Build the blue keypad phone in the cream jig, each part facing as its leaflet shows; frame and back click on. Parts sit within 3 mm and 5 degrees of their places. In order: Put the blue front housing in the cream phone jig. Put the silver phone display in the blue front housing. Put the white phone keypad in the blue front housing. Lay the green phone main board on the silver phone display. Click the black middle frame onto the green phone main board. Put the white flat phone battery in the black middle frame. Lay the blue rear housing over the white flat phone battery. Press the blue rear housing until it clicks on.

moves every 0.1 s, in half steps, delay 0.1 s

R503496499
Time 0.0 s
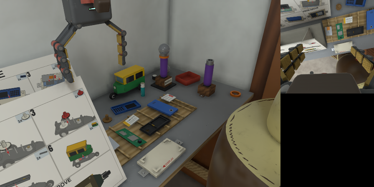C529 R470554373500600500581500559132e549422343

R512496508500502500500
R523492523500506500460
R540492549500520500460
R554496578500538500460
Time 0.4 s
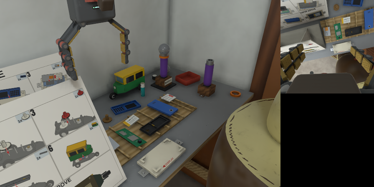C529 R475554380500600500587500550121e551422344

R555506598500554500460
R546518606502564501460
R531534608503570499460
R520548606501574498461
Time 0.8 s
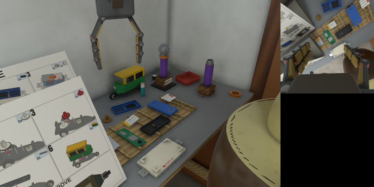C529 R482558400500600499599500511090e550424352

R509560600501576498500
R503568596503578499500
R498578588503578499500
R495586579503576499500
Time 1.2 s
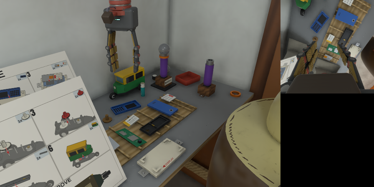C529 R482573421500600499590499455060e540433368

R492594569503572499500
R490600558504566501500
R491606545504556501500
R493610532503544502500
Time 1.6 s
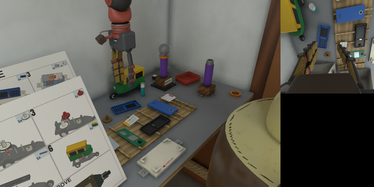C529 R480597434501600499555499417060e530447383

R497592519503528502500
R500562507
R500532500
R502514497502500501500
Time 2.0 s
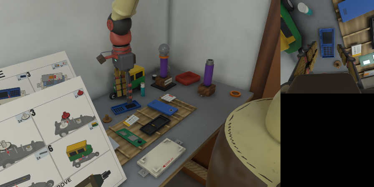C529 R479609436501600500548500412060e524456390

hold
R502500501
hold
hold
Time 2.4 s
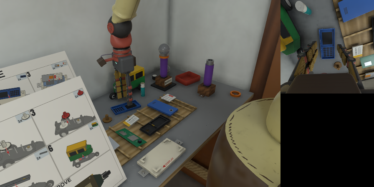C529 R479610436500600500548500412060e524457390

hold
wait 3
R504494498
hold
R504494498
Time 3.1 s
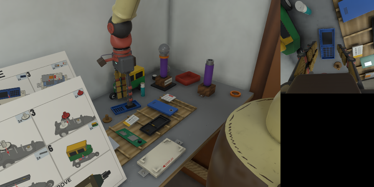C529 R479610436500600500548500412060e524457390

hold
hold
R501502498
R499510497
R499522497
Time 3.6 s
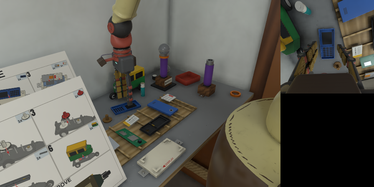C529 R479610436500600500548500412060e524457390

R501530498
R501526498
R502516501
R503504499
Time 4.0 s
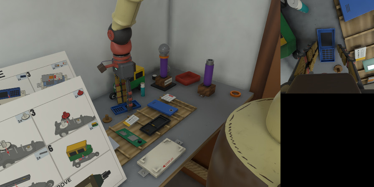C529 R479616436501600500548500412060e522461392

hold
hold
R503496499502500501486
hold
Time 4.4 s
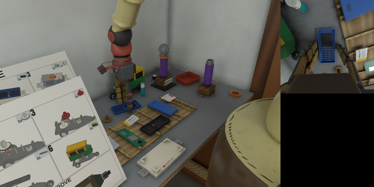C529 R479617436500600500548500412060e522461392

hold
hold
hold
hold
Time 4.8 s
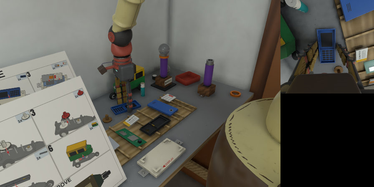C529 R479617436500600501548501412053e522461392

hold
hold
R502498501500500500493
R502498501500500500504
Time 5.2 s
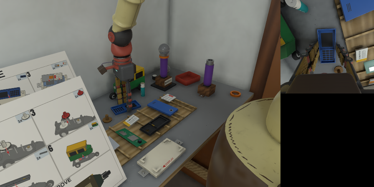C529 R479617436500600501548501412051e522461392

hold
hold
hold
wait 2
R502478497
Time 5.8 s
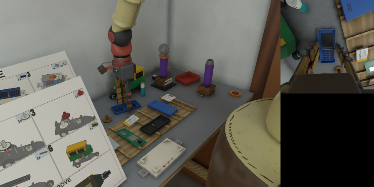C529 R479617436500600501548501412051e522461392

R503458495500496500500
R507442490500484500500
R514442476498466499500
R520458460498444499500
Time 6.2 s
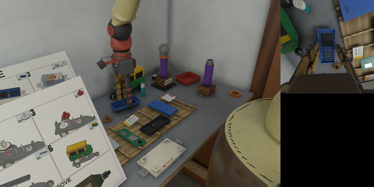C529 R480609434500600501555501416051e525454387

R523480448497426498500
R527496443498418496500
R527498443498416496500
R529498443497416498500
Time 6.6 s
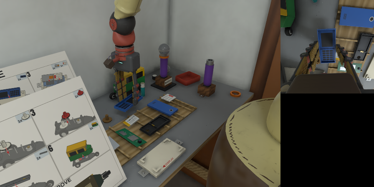C529 R485605422502600500593498465051e527449381

R528496441496416499500
R529496440494414498500
R529498443495414497500
R529498443496416499500
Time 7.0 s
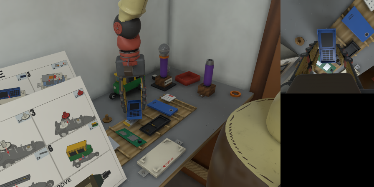C529 R490605411503600499598497519051e529445375

R527498443496416499500
R527496443494416498500
R528498441494416498500
R528498441493416500500
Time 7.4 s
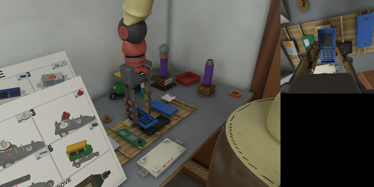C529 R496605399505600498568497573051e531442370

R529498443493416500500
R529496443493416500500
R528496441493414500500
R528498441493414500500
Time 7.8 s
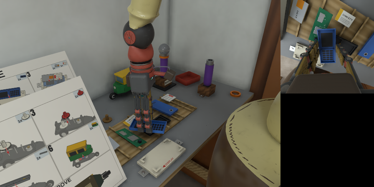C529 R502605386507600498512502599051e532440364

R528498441491416499500
R527498443490418500500
R527500446492420502500
R523510455492436502500
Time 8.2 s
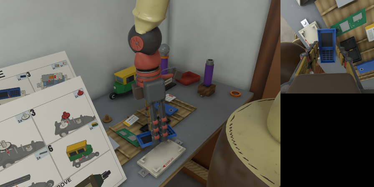C529 R508605373509600497445507583051e533438358

R520516467494454501500
R511516483497476501500
R506512495
R503506499
